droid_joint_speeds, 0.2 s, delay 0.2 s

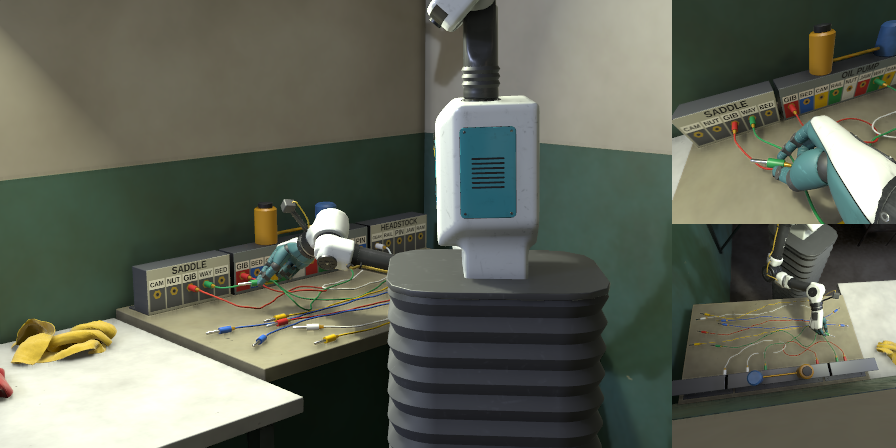R joints -7 23 116 -14 -65 105, 465 -385 899, 67 19 -72, 25 -97 -2, 1, tips 14 36 125, 16 59 127, 6 45 65, -10 43 58, -22 41 52. Torso joints 359. Base. Camera 90 1647 1442, 10 -98 -20, -100 -10 -1

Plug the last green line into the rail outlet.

[-0.08, 0.34, -0.08, -0.07, -0.42, 0.72, 1.00, -0.003, -0.020, 0.007, -0.004, 0.021, 0.007, 0.000, 0.000, 0.000, 0.000, 0.000, 0.000, 0.000, 0.000, 0.000, 0.000, 0.000, 0.000, 0.00]
